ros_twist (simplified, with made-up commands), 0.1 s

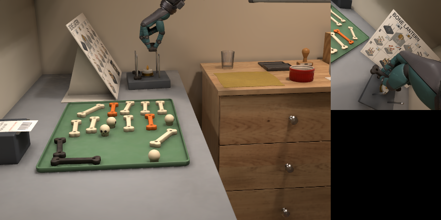R 767 -178 167, 1 1 -100, 88 47 1, 9, tips 15 36 121, 23 60 122, 6 60 123, -8 29 65, -17 31 56. Base. Camera 110 1231 431, 38 -87 -31, -92 -39 -2

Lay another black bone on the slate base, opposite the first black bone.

twist: {linear: {x: 0.024, y: -0.201, z: -0.019}, angular: {x: 0.05, y: -0.01, z: 0.11}}
gripper: {position: 0.000}
thumb: {thumb_x: 0.000, thumb_y: 0.000, thumb_z: 0.000}
index: {index_x: 0.000, index_y: 0.000, index_z: 0.000}
middle: {middle_x: 0.000, middle_y: 0.000, middle_z: 0.000}
ring: {ring_x: 0.000, ring_y: 0.000, ring_z: 0.000}
little: {little_x: 0.000, little_y: 0.000, little_z: 0.000}
cmd_vel: {linear: {x: 0.000, y: 0.000}, angular: {z: 0.00}}
